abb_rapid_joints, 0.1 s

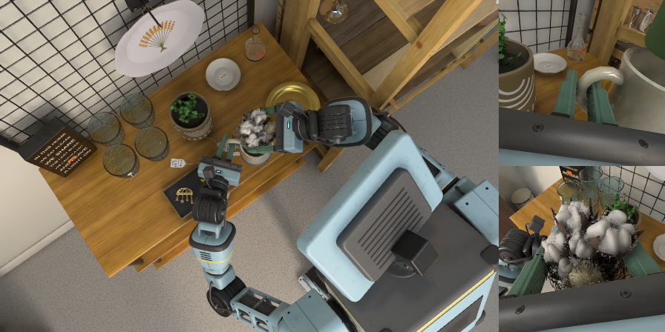R joints 107 -6 -31 94 -134 95 13, 553 100 313, 53 66 -53, 80 -60 3, 78. L joints 65 27 -14 111 -112 55 -18, 612 139 147, 64 -76 -15, -77 -64 -2, 14. Torso joints 376. Camera 325 281 1399, 15 -11 -98, -59 -81 0
T_ROB_R: MoveAbsJ [107.3,-6.0,-31.3,93.7,-133.6,94.9,13.5], vmax, fine, tool0;
T_ROB_R: g_MoveTo 77.7;
T_ROB_L: MoveAbsJ [64.7,27.0,-14.3,110.6,-112.5,55.4,-17.8], vmax, fine, tool0;
T_ROB_L: g_MoveTo 13.8;
Set_torso [375.7];

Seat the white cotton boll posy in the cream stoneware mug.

T_ROB_R: MoveAbsJ [107.2,-5.4,-31.1,93.8,-133.4,94.8,13.2], vmax, fine, tool0;
T_ROB_R: g_MoveTo 76.0;
T_ROB_L: MoveAbsJ [65.0,26.6,-14.6,110.3,-112.7,55.5,-17.5], vmax, fine, tool0;
T_ROB_L: g_MoveTo 0.1;
